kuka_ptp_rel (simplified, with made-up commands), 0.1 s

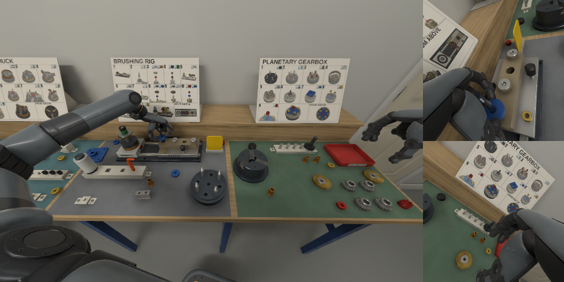R joints 82 117 -67 130 100 -58 28, 500 -340 1144, 0 0 -100, 99 17 0, 62, tips 17 7 124, 27 86 125, 6 86 125, -13 40 67. L joints 34 83 -31 95 105 -66 -18, 566 384 957, -19 -8 -98, -80 59 11, 19, tips 17 -22 108, 26 -70 109, 6 -45 64, -14 -43 56. Torso joints 638. Base. Head 15 42. Camera 130 21 1399, 72 19 -67, 26 -97 0

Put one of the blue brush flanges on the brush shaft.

R: PTP_REL {A1 -1.16, A2 -0.08, A3 -0.61, A4 -0.19, A5 -2.38, A6 0.69, A7 2.54}
R: GRIP(76.0)
R: SET_thumb({thumb_x 0.0, thumb_y -6.0, thumb_z 0.0})
R: SET_index({index_x 1.0, index_y 6.0, index_z 0.0})
R: SET_middle({middle_x 0.0, middle_y 5.0, middle_z 0.0})
L: PTP_REL {A1 0.03, A2 -0.01, A3 -0.02, A4 0.04, A5 -0.04, A6 -0.01, A7 0.06}
L: GRIP(3.8)
L: SET_thumb({thumb_x -1.8, thumb_y 7.0, thumb_z 2.0})
L: SET_index({index_x 1.0, index_y -6.0, index_z 3.0})
